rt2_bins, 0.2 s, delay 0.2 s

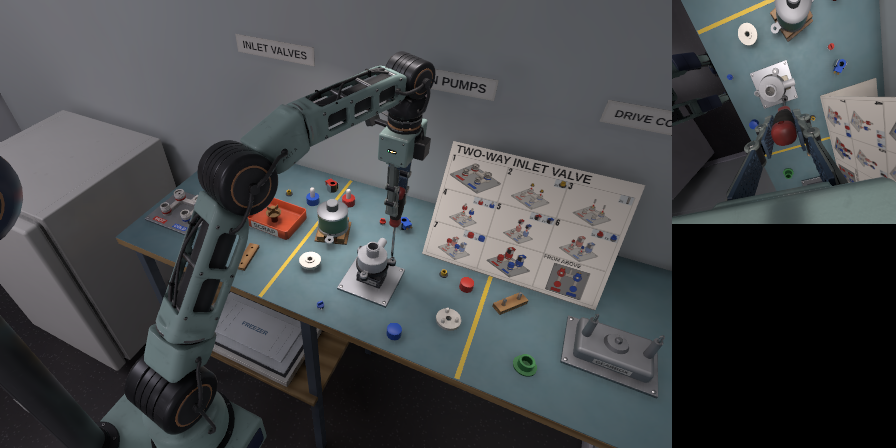R 554 -176 253, -1 1 -100, 100 -6 -1, 31. Base. Camera -159 -410 868, 65 35 -68, 45 -89 -2

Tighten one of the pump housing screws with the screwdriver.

0 127 128 129 128 128 213 255 128 128 128
